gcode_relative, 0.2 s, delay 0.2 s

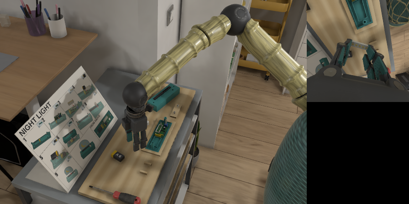R 667 200 118, 2 0 -100, -89 46 -1, 43. Camera 174 845 1026, 41 -63 -66, -84 -54 0

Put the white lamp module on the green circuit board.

G91 G1 X4.4 Y-47.0 Z-1.1 A-0.1 B-0.2 C-14.3 S33.2
